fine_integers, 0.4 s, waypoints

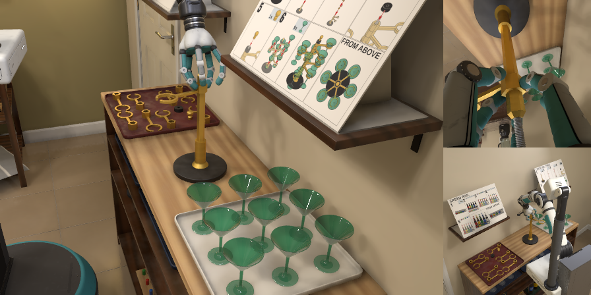R 695 -225 1151, 7 -47 -88, 43 -78 45, 69, tips 0 -39 146, 20 -8 148, 26 36 146, -27 36 146, -21 -8 149. Base. Camera 467 -1360 1587, 22 85 -49, 97 -23 4
69526,-22514,115057,25826,6081,-550,6935,0,-3853,14642,1966,-773,14767,2638,3600,14636,-2651,3619,14639,-2139,-840,14858,0,0,0

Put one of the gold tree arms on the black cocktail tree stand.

69410,-22289,111927,23846,5783,84,6973,0,-3849,14644,202,-710,13877,2602,3569,14664,-2594,3563,14656,-326,-641,13955,-1,-4,1
